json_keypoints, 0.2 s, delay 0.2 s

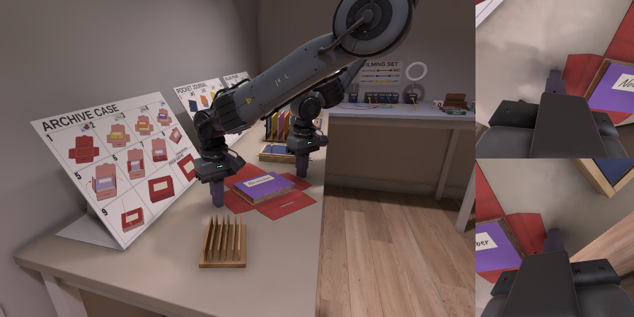R 141 -119 12, 0 0 -100, -87 -50 0, 0. L 399 30 12, 0 0 -100, -87 -50 0, 0. Base. Camera 351 627 365, -1 -93 -37, -100 3 -4
{"right": {"points": [140.9, -119.1, 132.0, 149.6, -114.3, 12.0, 132.2, -124.2, 12.0]}, "left": {"points": [399.5, 29.7, 132.0, 390.7, 25.0, 12.0, 408.0, 35.0, 12.0]}, "base": [0.0, 0.0, 0.000]}

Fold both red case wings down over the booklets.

{"right": {"points": [144.6, -116.9, 131.0, 153.7, -111.9, 11.0, 135.9, -122.1, 11.0]}, "left": {"points": [395.5, 27.6, 131.0, 386.3, 22.5, 11.0, 404.8, 33.1, 11.0]}, "base": [0.1, 0.0, 0.000]}
